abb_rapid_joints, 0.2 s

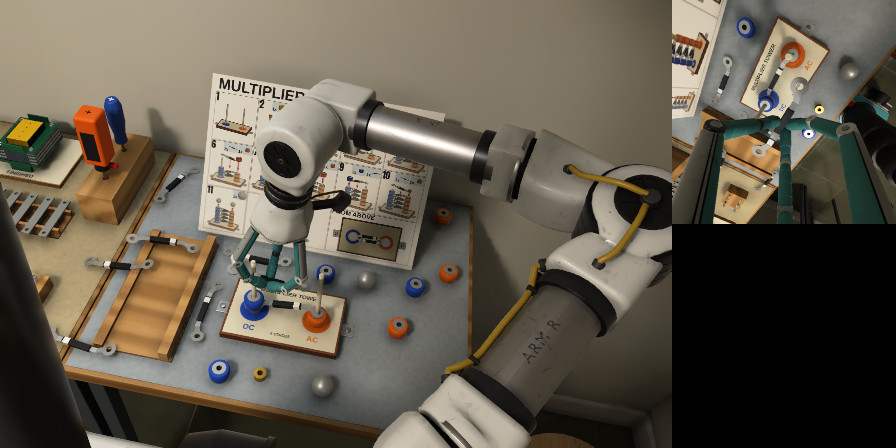R joints 121 38 -105 114 -72 76 72, 438 -34 157, 4 13 -99, -100 0 -4, 6, tips 0 -12 199, 5 6 197, -6 6 197. Torso joints 268. Base. Camera -75 -163 870, 67 5 -74, 17 -98 9
MoveAbsJ [120.8,38.2,-104.9,114.0,-72.4,75.6,72.3], vmax, fine, tool0;
g_MoveTo 5.6;
Set_thumb [0.0,-11.6,199.0];
Set_index [4.8,5.9,197.4];
Set_middle [-6.0,5.9,197.1];
Set_torso [268.1];
Set_base [0.0,0.0,0.0];

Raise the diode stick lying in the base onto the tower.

MoveAbsJ [120.7,42.2,-103.7,111.5,-71.3,76.7,66.0], vmax, fine, tool0;
g_MoveTo 0.0;
Set_thumb [0.0,5.3,193.4];
Set_index [-2.2,-10.1,192.4];
Set_middle [0.0,-6.1,193.1];
Set_base [-0.1,0.0,0.0];
